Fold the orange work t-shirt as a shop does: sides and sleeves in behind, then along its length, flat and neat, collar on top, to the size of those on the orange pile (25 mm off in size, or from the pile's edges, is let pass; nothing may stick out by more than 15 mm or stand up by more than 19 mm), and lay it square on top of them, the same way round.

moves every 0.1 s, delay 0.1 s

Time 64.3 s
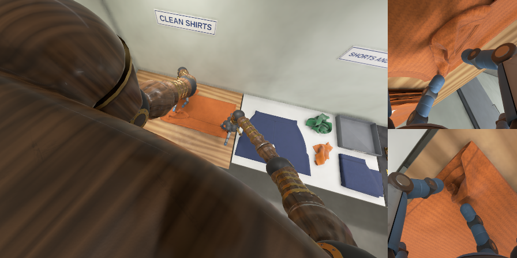C570 R575772346500600500404500528045t500468679i646500658m500532679r355500658e595653255 L465759401484582445596500472046t500533679i638500664m500467679r354500658e489638356 E538570

L501496500503500500500i505500496
L501496501504500499500i506500495
L501496502504500498500i505500496
L501495502505500499500i505500496
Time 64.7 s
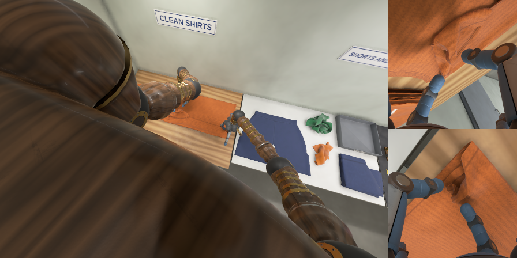C570 R574772346500600500404500528045t500468679i646500658m500532679r355500658e594653255 L466758402485585450596500472046t500533679i639500663m500467679r354500658e494639352 E538570

L502495502505500499500i505500496
L502495501505500498500i505500496
L501495502506500498500
L501495503506500499500
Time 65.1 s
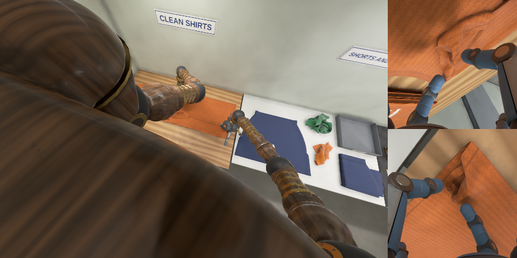C570 R574772346500600500404500528045t500468679i646500658m500532679r355500658e594653255 L467757404488589456596499472046t500533679i644500659m500467679r354500658e500640348 E538570

L502494503506500499500i502500498
L502494503506500498500
L501495502506500498500
L501495502506500498500
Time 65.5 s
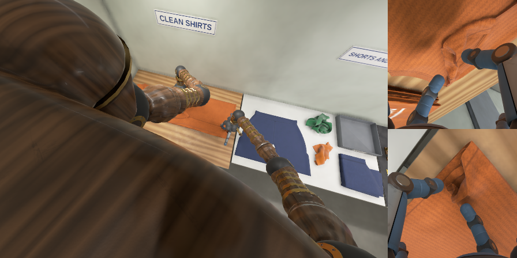C570 R574772346500600500404500528045t500468679i646500658m500532679r355500658e594653255 L467755406490593464596500472046t500533679i644500659m500467679r354500658e505640344 E538570

L502495503506500499500
L501495503506500499500e509498495
L501495502506500499500e508497496
L501495502505500499500e506499496
